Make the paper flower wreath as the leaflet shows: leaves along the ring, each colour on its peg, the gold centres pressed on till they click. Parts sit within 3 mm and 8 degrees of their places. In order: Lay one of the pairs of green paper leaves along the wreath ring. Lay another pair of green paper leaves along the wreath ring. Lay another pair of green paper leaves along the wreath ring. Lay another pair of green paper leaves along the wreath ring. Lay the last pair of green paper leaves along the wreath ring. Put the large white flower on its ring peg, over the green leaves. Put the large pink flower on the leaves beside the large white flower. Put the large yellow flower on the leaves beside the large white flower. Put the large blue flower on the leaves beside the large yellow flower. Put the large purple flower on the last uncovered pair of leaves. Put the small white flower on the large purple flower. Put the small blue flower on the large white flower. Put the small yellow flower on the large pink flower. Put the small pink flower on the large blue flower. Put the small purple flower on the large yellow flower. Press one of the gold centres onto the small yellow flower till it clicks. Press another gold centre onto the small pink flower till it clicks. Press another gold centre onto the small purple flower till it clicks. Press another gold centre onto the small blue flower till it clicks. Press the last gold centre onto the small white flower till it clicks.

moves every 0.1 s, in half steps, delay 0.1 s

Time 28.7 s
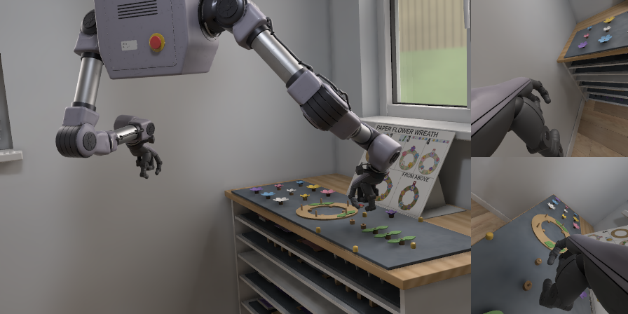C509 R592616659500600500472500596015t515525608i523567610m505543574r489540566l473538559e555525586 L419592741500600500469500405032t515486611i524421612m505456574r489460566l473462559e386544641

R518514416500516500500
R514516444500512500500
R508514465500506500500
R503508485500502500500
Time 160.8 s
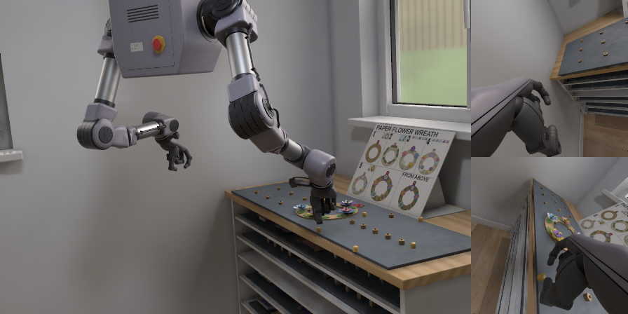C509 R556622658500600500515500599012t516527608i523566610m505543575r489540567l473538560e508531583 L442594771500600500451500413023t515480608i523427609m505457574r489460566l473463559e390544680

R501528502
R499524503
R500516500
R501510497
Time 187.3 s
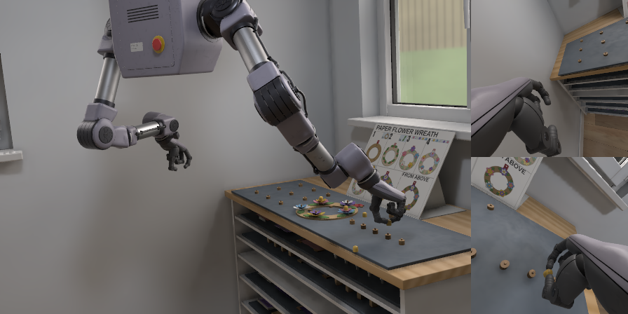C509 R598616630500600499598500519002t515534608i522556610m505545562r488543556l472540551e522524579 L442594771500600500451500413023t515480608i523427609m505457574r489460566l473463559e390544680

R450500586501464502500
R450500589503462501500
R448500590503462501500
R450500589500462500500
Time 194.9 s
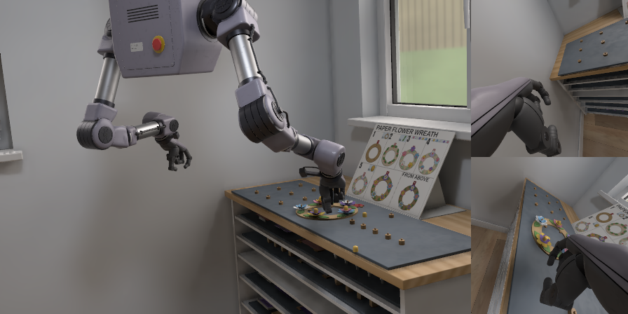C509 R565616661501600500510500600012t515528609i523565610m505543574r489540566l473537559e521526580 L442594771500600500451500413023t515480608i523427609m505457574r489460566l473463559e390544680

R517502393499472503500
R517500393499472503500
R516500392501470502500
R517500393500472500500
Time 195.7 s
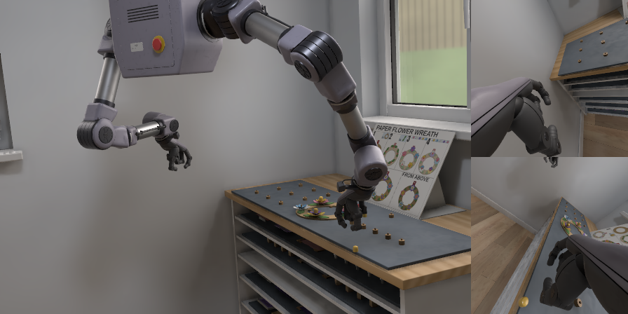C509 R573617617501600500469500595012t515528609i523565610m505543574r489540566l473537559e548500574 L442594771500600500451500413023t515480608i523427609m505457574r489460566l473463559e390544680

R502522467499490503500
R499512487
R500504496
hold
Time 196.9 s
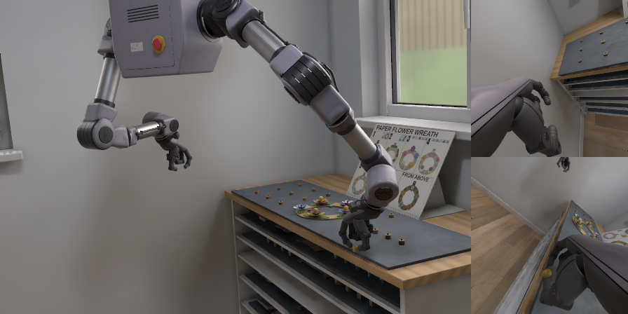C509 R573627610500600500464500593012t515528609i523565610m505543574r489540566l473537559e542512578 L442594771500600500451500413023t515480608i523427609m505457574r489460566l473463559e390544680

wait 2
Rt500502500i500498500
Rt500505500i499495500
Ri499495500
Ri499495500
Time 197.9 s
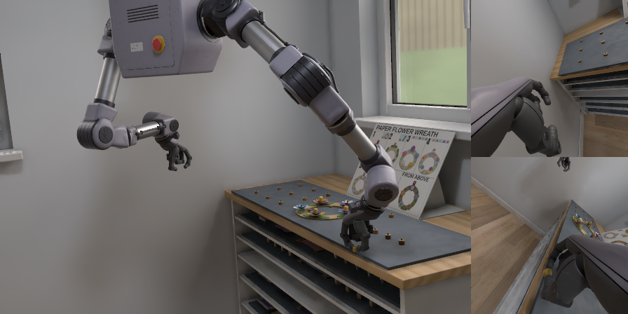C509 R573627610500600500464500593003t515533609i522557611m505543574r489540566l473537559e542512578 L442594771500600500451500413023t515480608i523427609m505457574r489460566l473463559e390544680

Rt502510494i499491493m500500497r500500497
Rt501511494i499490493m500500497r500500497l500500497
Rt502512495i499488494m500500497r500500497
Rm500500497r500500497l500500498
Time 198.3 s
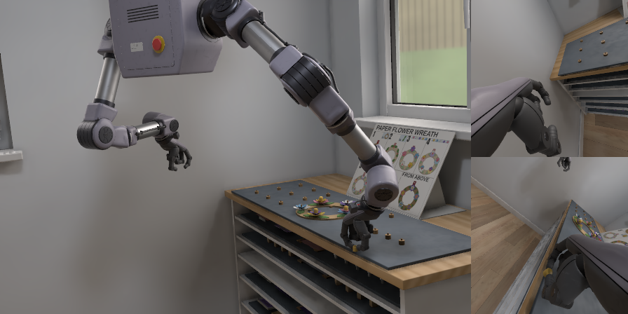C509 R573628610500600500464500593002t515534607i522557609m505543571r489541563l473537557e542513578 L442594771500600500451500413023t515480608i523427609m505457574r489460566l473463559e390544680

Rm500500497r500500497l500500498
Rm500500497r500500497l500500498
hold
R500498500i499488493m500500497r500501497l500501498
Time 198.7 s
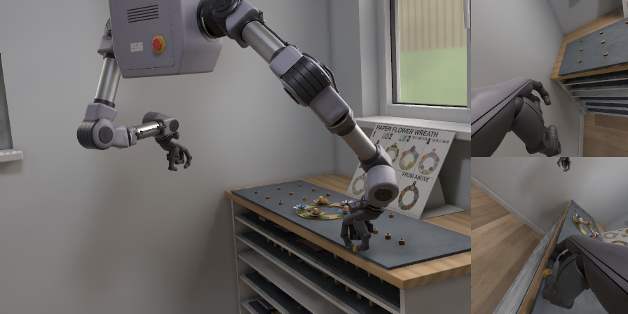C509 R573628610500600500464500593001t515533608i522556610m505544567r489541559l473537554e542513578 L442594771500600500451500413023t515480608i523427609m505457574r489460566l473463559e390544680

R500482500
R501464502
R499448522m500501498r500501499l500501499
R492444546
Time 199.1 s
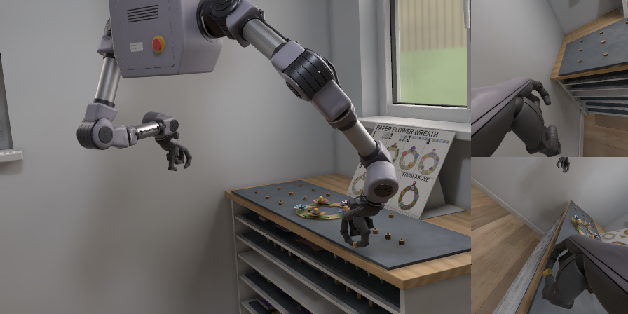C509 R573622611500600500464500593001t514533608i522556610m505544564r488542557l473538553e546504575 L442594771500600500451500413023t515480608i523427609m505457574r489460566l473463559e390544680

R482462573
R477488589r500501499l500501499
R475500602
R478502610
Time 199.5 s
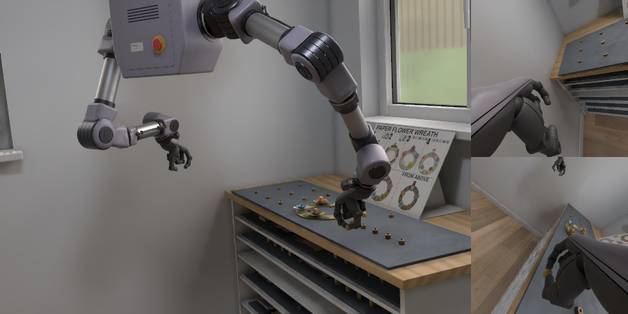C509 R570616627500600500464500593002t514533608i522556610m505545563r488543556l472540551e545503575 L442594771500600500451500413023t515480608i523427609m505457574r489460566l473463559e390544680

R479500609
R479500609
R479500609
R478500610
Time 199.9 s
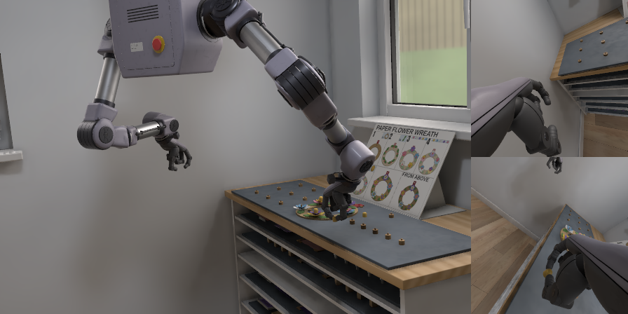C509 R565616650500600500464500593002t514533608i522556610m505545563r488543555l472540551e533522581 L442594771500600500451500413023t515480608i523427609m505457574r489460566l473463559e390544680

R477500608
R477500605
R477500605
R478500607
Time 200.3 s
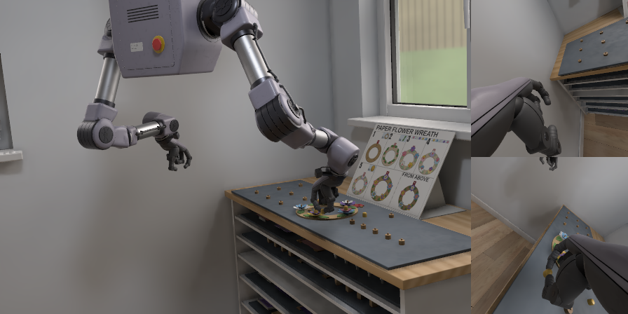C509 R560616674500600500464500593002t514533608i522556610m505545563r488543555l472540551e521540599 L442594771500600500451500413023t515480608i523427609m505457574r489460566l473463559e390544680

R478500607
R478498610
R477498605
R477500605
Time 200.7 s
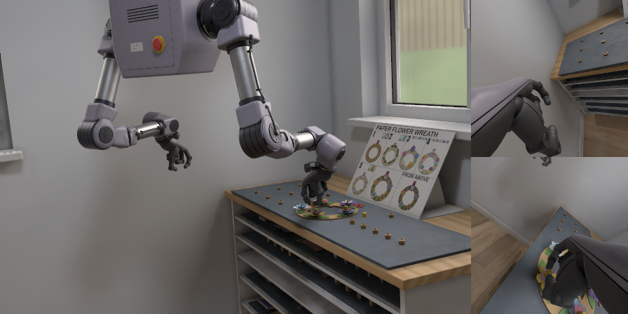C509 R555616697500600500464500593002t514533608i522556610m505545563r488543555l472540551e511551622 L442594771500600500451500413023t515480608i523427609m505457574r489460566l473463559e390544680

R478504598
R482504582
R488506555
R494506534
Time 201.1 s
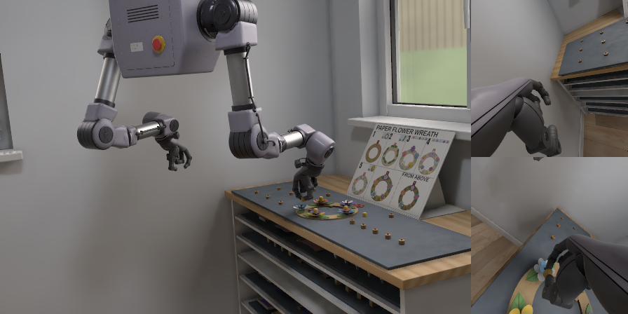C509 R551617716500600500464500593002t514533608i522556610m505545563r488543555l472540551e506553641 L442594771500600500451500413023t515480608i523427609m505457574r489460566l473463559e390544680

R496512514
R499516503
hold
Rt503512495i499488492
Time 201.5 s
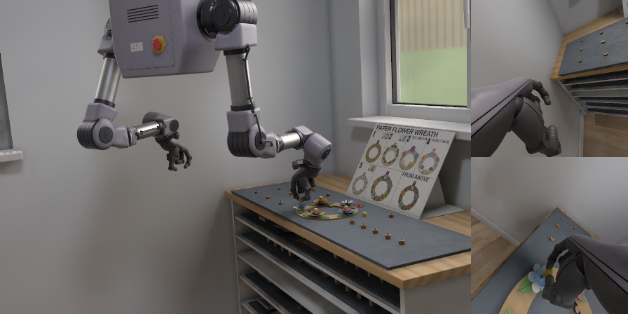C509 R550619719500600500464500593002t514533608i522556610m505545563r488543555l472540551e506553644 L442594771500600500451500413023t515480608i523427609m505457574r489460566l473463559e390544680

hold
hold
R500502500
R502506499
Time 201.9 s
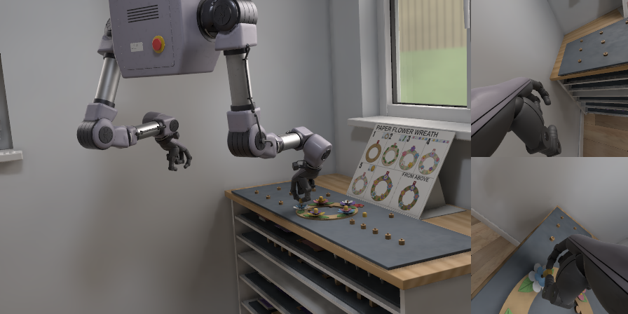C509 R550619719500600500464500593002t514533608i522556610m505545563r488543555l472540551e506553643 L442594771500600500451500413023t515480608i523427609m505457574r489460566l473463559e390544680

R500508500
R500508500
R500508500
R500508500
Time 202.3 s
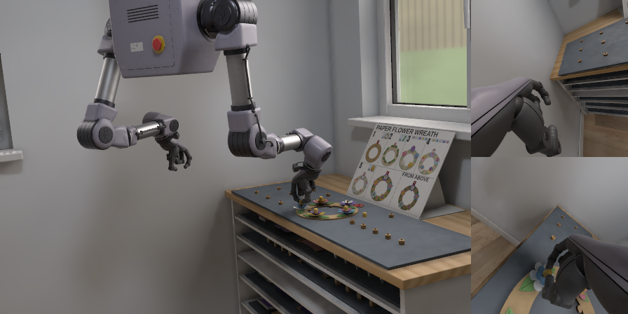C509 R550621719500600500464500593002t514533608i522556610m505545563r488543555l472540551e506553644 L442594771500600500451500413023t515480608i523427609m505457574r489460566l473463559e390544680

hold
R500502500
hold
hold
R500506500
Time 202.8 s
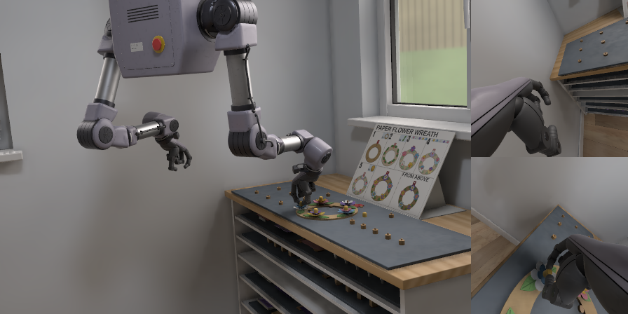C509 R550622719500600500464500593002t515533608i522556610m505545563r488543555l472540551e506553644 L442594771500600500451500413023t515480608i523427609m505457574r489460566l473463559e390544680

R500514500
R500516500
R499518498
hold
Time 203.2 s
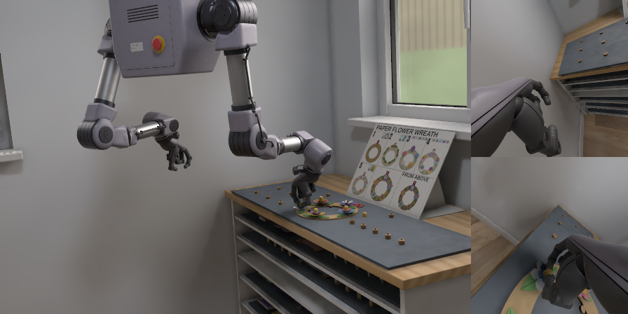C509 R550623719500600500464500593002t515533608i522556609m505545563r488543555l472540551e507553644 L442594771500600500451500413023t515480608i523427609m505457574r489460566l473463559e390544680

hold
hold
hold
R500504496
R500496496
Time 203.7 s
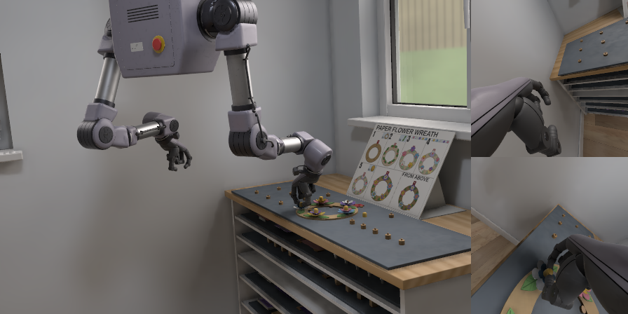C509 R550623719500600500464500593003t515533607i522556608m505545563r488543555l472540551e507553644 L442594771500600500451500413023t515480608i523427609m505457574r489460566l473463559e390544680

R499492498
R500490500
R500492500
hold
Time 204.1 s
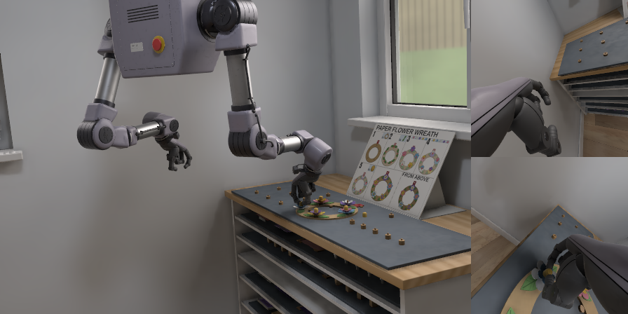C509 R550622719500600500464500593002t515533608i522556610m505545563r488543555l472540551e506553644 L442594771500600500451500413023t515480608i523427609m505457574r489460566l473463559e390544680

hold
hold
R500502500
R500506500t502509496i499491494
Rt501503499i500497498
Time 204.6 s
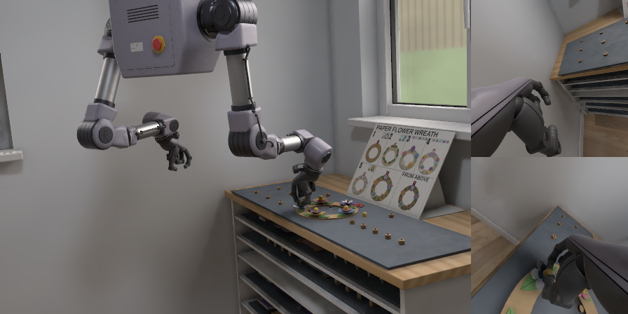C509 R550622719500600500464500593002t515533608i522556610m505545563r488543555l472540551e507553644 L442594771500600500451500413023t515480608i523427609m505457574r489460566l473463559e390544680

Rt500499500i500501500
hold
Rt500499500i500501500
Rt500499500
Rt500497500i500503500
Rt501495500i501507499m500499503r500499503l500499502
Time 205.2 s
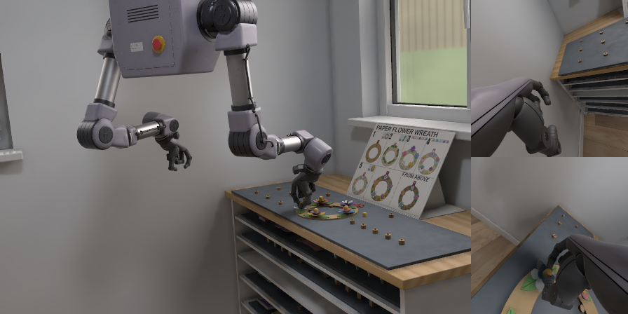C509 R550622719500600500464500593005t514531608i522558610m505545563r488543555l472540551e507553644 L442594771500600500451500413023t515480608i523427609m505457574r489460566l473463559e390544680

Rt501496500i501506500m500500506r500497506l500498505
Rt500499500i500503500m500500506r500498507l501498505
Rt500501500m500500506r500499506l500499505
Rm500499505r500500504l500500504
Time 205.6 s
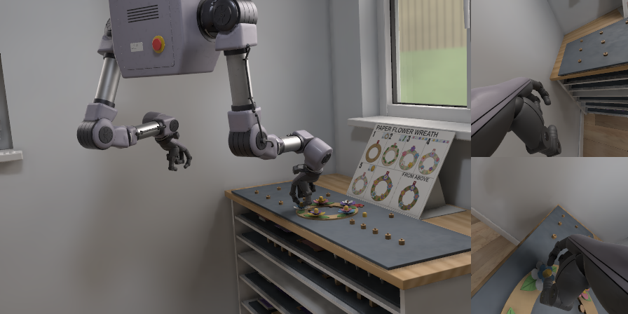C509 R550622719500600500464500593012t515528608i522564610m505544569r489541562l473538556e507553644 L442594771500600500451500413023t515480608i523427609m505457574r489460566l473463559e390544680

Rm500500504r500499503
Rl500500501
Rm500500501r500500501
R500496500
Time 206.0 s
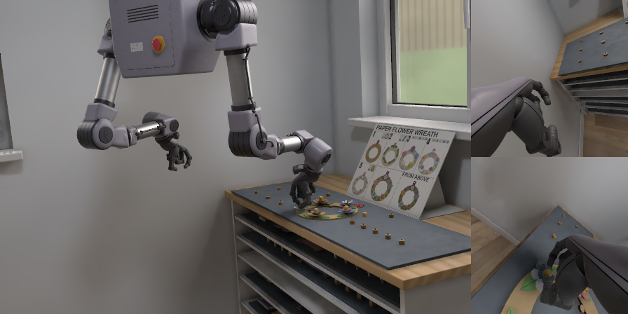C509 R550622719500600500464500593011t515529608i522564610m505544574r489540566l473538559e507553644 L442594771500600500451500413023t515480608i523427609m505457574r489460566l473463559e390544680

R500482500
R502468499t500499500i500501500
R517470490500502500500
R536478479500506500500
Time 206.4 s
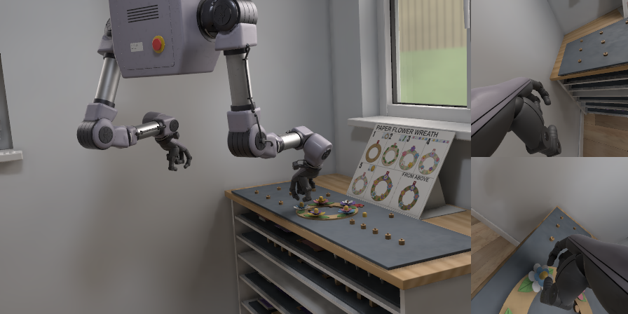C509 R552617718500600500464500593011t515528608i523565610m505543574r489540566l473538559e507553642 L442594771500600500451500413023t515480608i523427609m505457574r489460566l473463559e390544680

R554490466500508500500
R568496458500510500500
R579500452500512500500
R583500452500514500500
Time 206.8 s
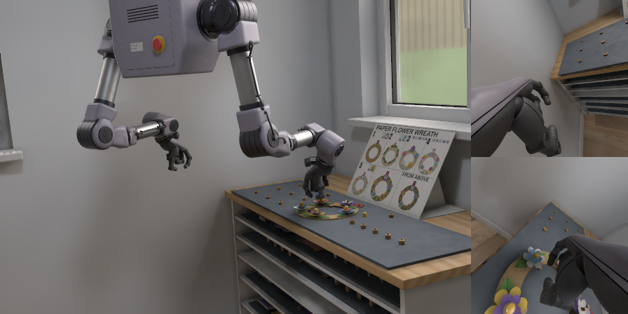C509 R566616710500600500471500596012t515528608i523565610m505543574r489540566l473538559e518551634 L442594771500600500451500413023t515480608i523427609m505457574r489460566l473463559e390544680

R581500451500514500500
R581500451500512500500
R582500450500512500500
R581502451500514500500
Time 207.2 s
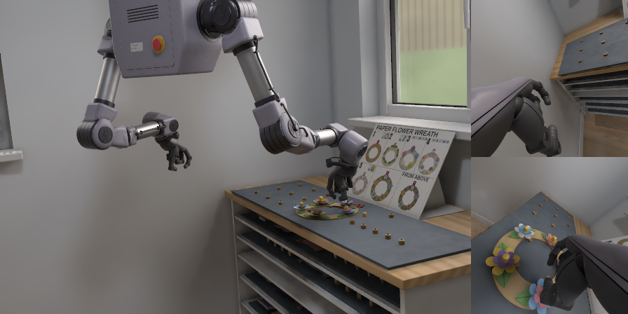C509 R583616699500600500481500598012t515528608i523565610m505543574r489540566l473538559e532547626 L442594771500600500451500413023t515480608i523427609m505457574r489460566l473463559e390544680

R574512455500512500500
R564520463502510499500
R543522475502508499500
R525520483
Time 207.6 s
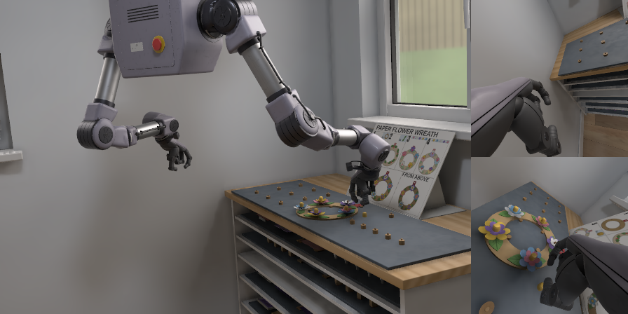C509 R597619692500600501488499599012t515528608i523565610m505543574r489540566l473538559e541543625 L442594771500600500451500413023t515480608i523427609m505457574r489460566l473463559e390544680

R509514492
hold
hold
hold
R500512500
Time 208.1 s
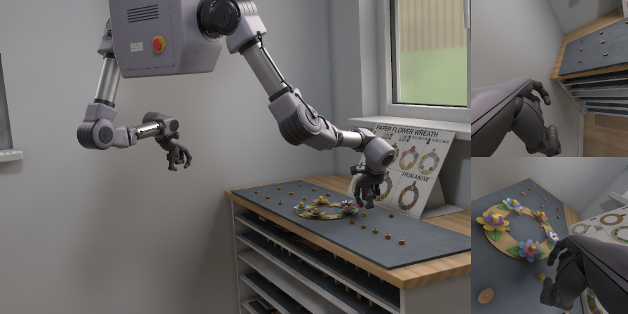C509 R598621691500600501489499599012t515528608i523565610m505543574r489540566l473538559e542542625 L442594771500600500451500413023t515480608i523427609m505457574r489460566l473463559e390544680

R501524502
R499528503
R498524501
R500516500497500499500
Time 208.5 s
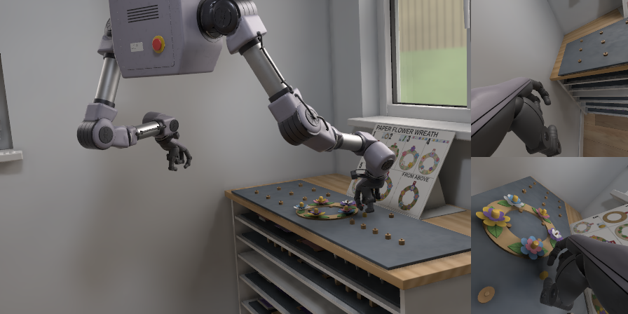C509 R598626691500600501489499599012t515528608i523565610m505543574r489540566l473538559e542543629 L442594771500600500451500413023t515480608i523427609m505457574r489460566l473463559e390544680

R500510500
R500504500500500500500
hold
hold
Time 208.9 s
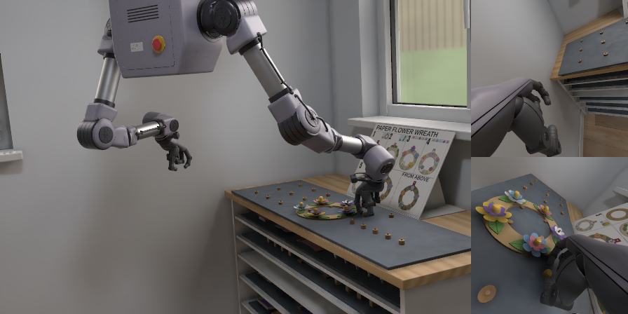C509 R598628691500600500489500599012t515528608i523565610m505543574r489540566l473538559e542543630 L442594771500600500451500413023t515480608i523427609m505457574r489460566l473463559e390544680

Rt501502500i500498500
Rt500505500i499495500
Rt500505500
Ri500495500
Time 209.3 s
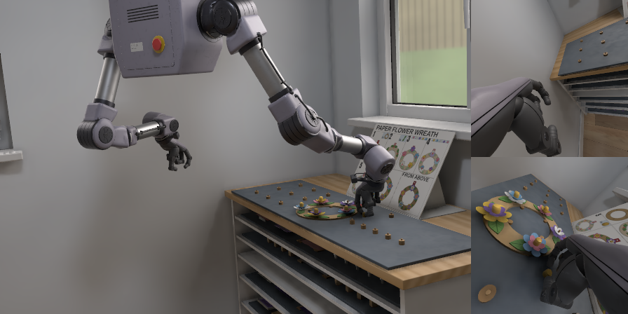C509 R598628691500600500489500599006t515532608i522561610m505543574r489540566l473538559e542543630 L442594771500600500451500413023t515480608i523427609m505457574r489460566l473463559e390544680

Rt500502500i499495500
Ri499495500
Rt501499499i500498499
Rt501505497i500495496m500500498r500500498l500500499
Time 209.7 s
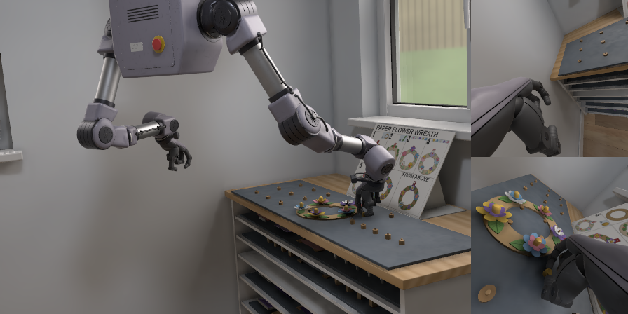C509 R598627691500600500489500599003t515532609i522557610m505543574r489540566l473538559e542543630 L442594771500600500451500413023t515480608i523427609m505457574r489460566l473463559e390544680

Rt502510495i500491494m500500497r500500497l500500497
Rt501512495i499491494m500500497r500500497
Rt502512495i499489494m500500497r500500497l500500498
Rm500500497r500500497l500500498
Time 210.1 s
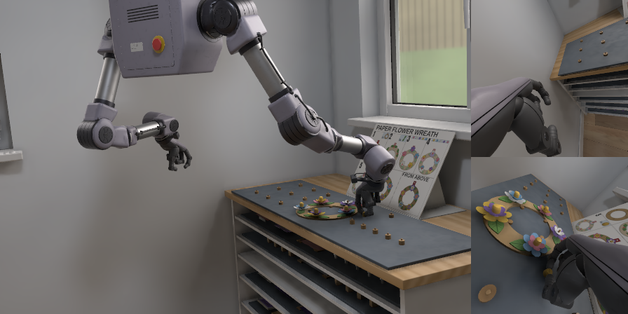C509 R598628691500600500489500599001t514534607i522556609m505544570r489540562l473538556e542543630 L442594771500600500451500413023t515480608i523427609m505457574r489460566l473463559e390544680

Rm500500497r500500497l500500498
Rm500500497r500500497l500500498
hold
R500498500m500500497r500501497l500501498
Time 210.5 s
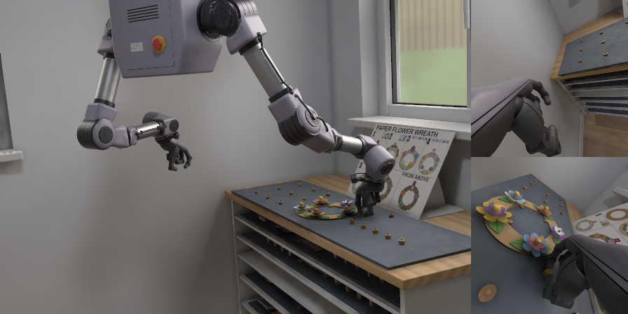C509 R598628691500600500489500599001t514534608i522556609m505544567r489540559l473538554e542543630 L442594771500600500451500413023t515480608i523427609m505457574r489460566l473463559e390544680

R500484500
R499466503
R495450524m500501498r500502499l500501498
R488442551
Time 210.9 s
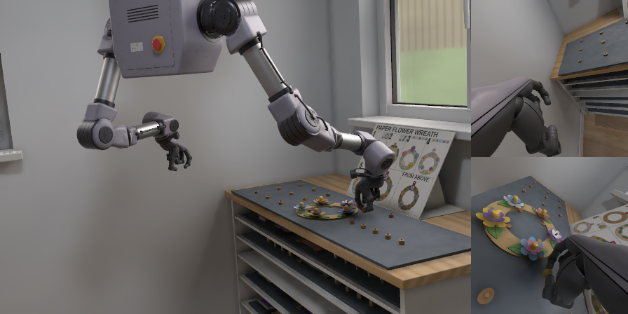C509 R598621693500600500489500599001t514534608i522556609m505544564r488542556l473539552e541543627 L442594771500600500451500413023t515480608i523427609m505457574r489460566l473463559e390544680

R480462581
R476488599
R475502602
R478504591
